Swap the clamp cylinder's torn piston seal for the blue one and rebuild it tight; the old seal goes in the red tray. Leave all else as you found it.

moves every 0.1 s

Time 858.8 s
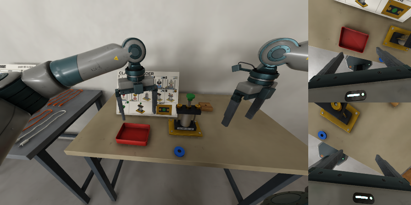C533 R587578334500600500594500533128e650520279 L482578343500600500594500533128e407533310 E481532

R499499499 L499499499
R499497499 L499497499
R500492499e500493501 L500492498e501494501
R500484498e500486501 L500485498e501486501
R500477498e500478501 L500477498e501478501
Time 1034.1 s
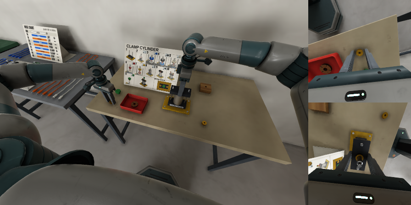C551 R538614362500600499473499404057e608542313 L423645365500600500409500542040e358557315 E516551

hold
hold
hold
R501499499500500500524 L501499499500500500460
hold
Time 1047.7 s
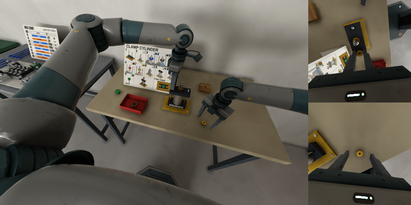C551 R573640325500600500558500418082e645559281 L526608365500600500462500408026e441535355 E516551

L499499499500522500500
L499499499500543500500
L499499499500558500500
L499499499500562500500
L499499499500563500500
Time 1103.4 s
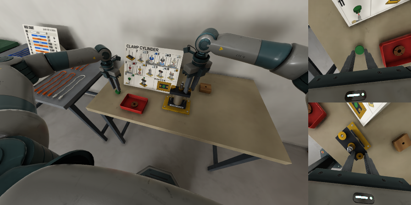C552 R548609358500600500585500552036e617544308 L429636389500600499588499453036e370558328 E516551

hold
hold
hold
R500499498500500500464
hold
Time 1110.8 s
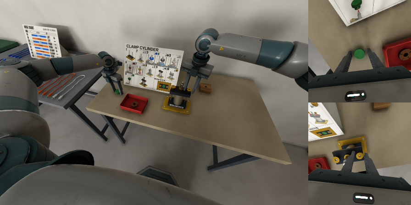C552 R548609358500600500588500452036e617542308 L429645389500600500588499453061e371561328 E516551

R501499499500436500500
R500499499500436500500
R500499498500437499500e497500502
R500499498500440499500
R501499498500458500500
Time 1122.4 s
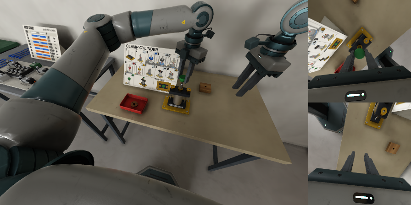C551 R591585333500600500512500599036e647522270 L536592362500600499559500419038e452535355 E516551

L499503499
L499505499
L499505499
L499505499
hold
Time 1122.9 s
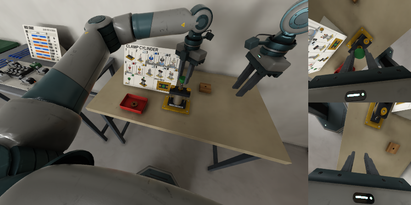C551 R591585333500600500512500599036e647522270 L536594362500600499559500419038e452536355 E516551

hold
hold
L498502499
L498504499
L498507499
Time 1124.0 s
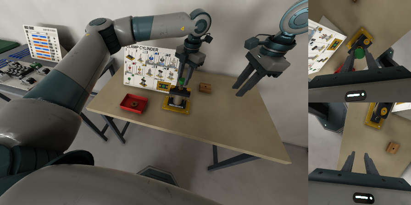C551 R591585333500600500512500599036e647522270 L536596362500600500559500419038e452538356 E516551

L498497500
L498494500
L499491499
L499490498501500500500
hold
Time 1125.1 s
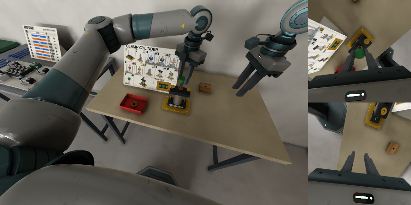C552 R591585333500600500512500599036e647522270 L536594362500600500559500419038e452536355 E516551

L499506499
hold
hold
L498500499500500499522
hold
hold
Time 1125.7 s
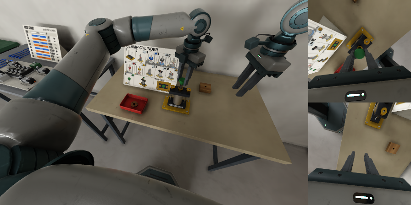C551 R591585333500600500512500599036e647522270 L536596362500600500559500419038e451538356 E516551

L499500499
hold
hold
hold
hold
hold
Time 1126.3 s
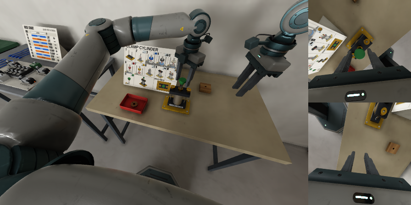C551 R591585333500600500512500599036e647522270 L536596362500600500559500419060e451538355 E516551

hold
L499492499
L499479499
L495469500
L487467500
L474474501
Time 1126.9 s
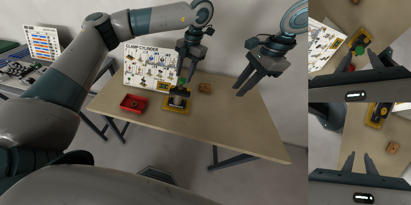C551 R591585333500600500512500599036e647522270 L535588362500600500559500419060e450533355 E516551

L459484502
L446494503
L439499504
L437500504e443502496
L437500503e444504494
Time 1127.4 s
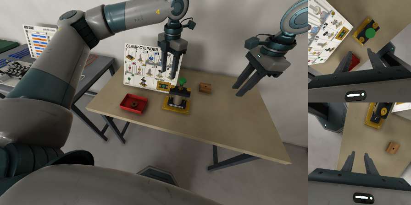C552 R591585333500600500512500599036e647522270 L516584363501600500559500419060e429533354 E516551

L437500503e445504491
L437501503e444506488
L438501504
L440500504
L447500503
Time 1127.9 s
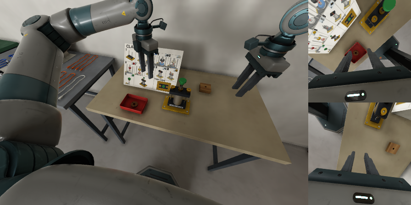C551 R591585333500600500512500599036e648522270 L488585365501600500559499419060e404535348 E516551

L459500501
L474500500
L488499500
L496499499
L499499499500500501500
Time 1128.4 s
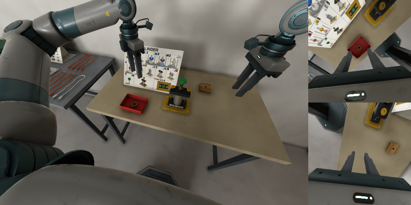C551 R591585333500600500512500599036e648522270 L475585366501600500559499419060e394537344 E516551

hold
hold
hold
hold
L501499499
hold
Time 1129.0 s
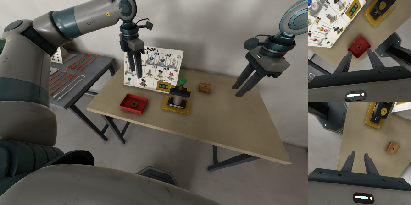C551 R591585333500600500512500599036e648522270 L475585366500600500559500419060e394537344 E516551

hold
hold
hold
hold
hold
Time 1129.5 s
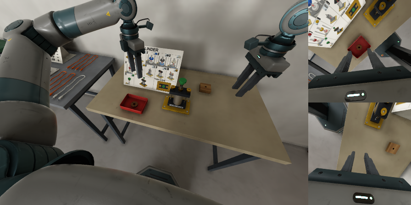C551 R591585333500600500512500599036e648522270 L475585366500600500559500419060e395537344 E516551

hold
hold
hold
hold
hold
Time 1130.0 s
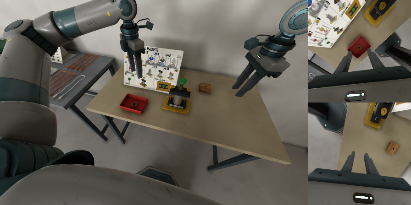C551 R591585333500600500512500599036e648522270 L475585366500600500559500419060e395537344 E516551

done
